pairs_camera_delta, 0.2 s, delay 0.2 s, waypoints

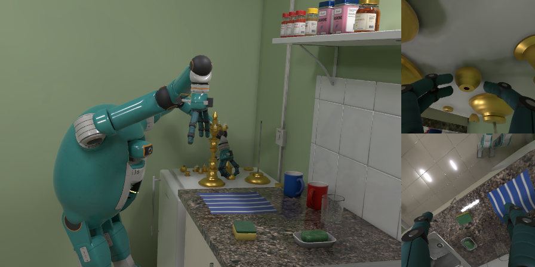R -9 9 1549, -4 99 17, 31 -14 94, 126, tips 0 -75 146, 12 74 147, -12 74 147. L 163 227 2429, 24 95 -19, 67 -3 74, 48, tips 0 34 129, 12 -32 131, -12 -32 131. Base. Camera 633, 4 -99 -17

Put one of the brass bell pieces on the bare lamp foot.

R: position x=+0 y=+0 z=+0 | L: position x=+0 y=+9 z=+2 rotation rx=+0.0 ry=-0.1 rz=+0.0 grip=-1 thumb thumb_x=+0 thumb_y=-2 thumb_z=+0 index index_x=+0 index_y=+2 index_z=+0 middle middle_x=+0 middle_y=+2 middle_z=+0 | base forward=+0 left=+0 turn_left=+0.0
